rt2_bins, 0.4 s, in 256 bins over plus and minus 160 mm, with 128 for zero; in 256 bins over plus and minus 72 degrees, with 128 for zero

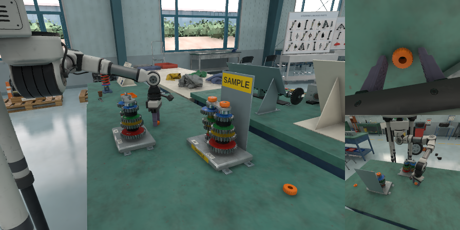R 693 166 15, 0 -1 -100, -70 -71 1, 52. Base. Camera 207 -622 389, 56 75 -35, 79 -61 -3

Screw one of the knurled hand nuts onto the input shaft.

0 128 128 128 128 128 128 255 128 128 128
